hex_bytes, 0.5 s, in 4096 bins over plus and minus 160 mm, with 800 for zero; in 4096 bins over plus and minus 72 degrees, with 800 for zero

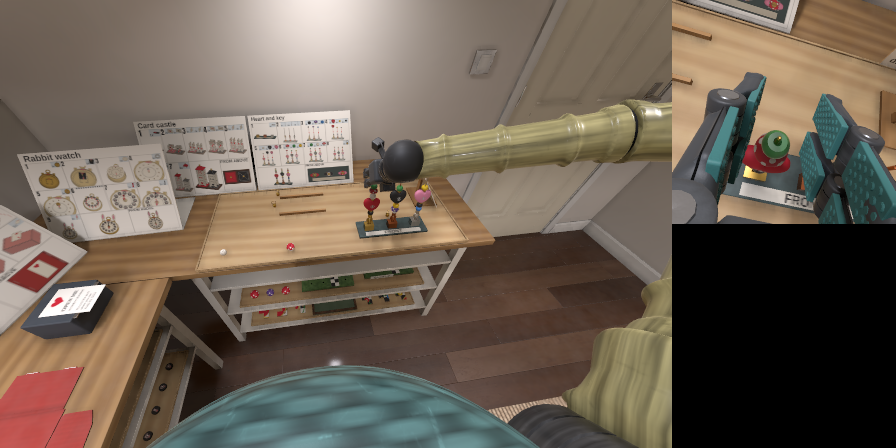R 117 422 615, -10 68 73, 99 1 13, 37. Base. Head -7 45. Camera 651, 0 71 71, 100 0 0

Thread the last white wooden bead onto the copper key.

7FC7FD701800800800AA4800800800800800
